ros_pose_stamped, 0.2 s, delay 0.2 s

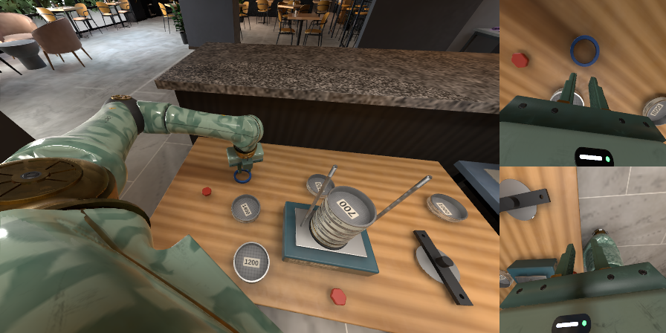R 409 -333 170, 0 -1 -100, -76 -65 0, 30. L 456 326 110, 14 17 -98, 80 -60 1, 24. Base. Camera 159 51 575, 51 43 -74, 64 -77 0
right_pose: {position: {x: 0.4086, y: -0.3329, z: 0.1703}, orientation: {x: 0.908, y: -0.418, z: 0.001, w: 0.003}}
right_gripper: {position: 0.0303}
left_pose: {position: {x: 0.4564, y: 0.3257, z: 0.1100}, orientation: {x: -0.889, y: -0.443, z: -0.102, w: 0.047}}
left_gripper: {position: 0.0244}
base: {forward: 0.0000, left: 0.0000, turn_left: 0.000}

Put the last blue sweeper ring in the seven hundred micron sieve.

right_pose: {position: {x: 0.4086, y: -0.3331, z: 0.1702}, orientation: {x: 0.908, y: -0.418, z: 0.001, w: 0.003}}
left_pose: {position: {x: 0.4834, y: 0.3673, z: 0.0781}, orientation: {x: -0.922, y: -0.364, z: -0.124, w: 0.044}}
base: {forward: 0.0001, left: 0.0001, turn_left: 0.000}
